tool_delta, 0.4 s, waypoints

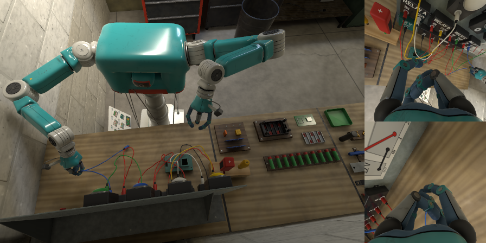R -471 878 141, -3 86 -51, 3 52 86, 0, tips 0 22 80, 5 0 121, 0 -8 97, -6 0 122. L 63 667 288, -18 80 -58, -24 -60 -76, 0, tips 0 -22 80, 15 0 123, 0 8 97, -15 0 123. Base. Camera 1860, 1 91 42, 100 -1 0

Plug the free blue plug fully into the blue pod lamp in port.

R508482493500503504500t500502505i498500499m500491489r503500498 L500500500t500499505i500500500m500509489r500500500 B500500500
